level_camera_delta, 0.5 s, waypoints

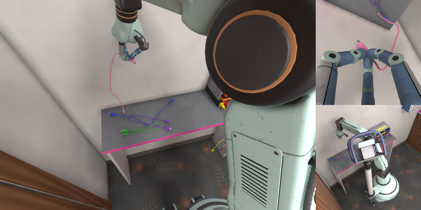R -112 292 482, -16 96 21, -97 -13 -18, 0, tips 0 -12 143, 6 2 145, -6 2 145. Base. Head -15 50. Camera 1524, 0 77 64, 100 0 0

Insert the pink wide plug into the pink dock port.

R471407503503509502499t500508496i492493494m508487491 B500500500
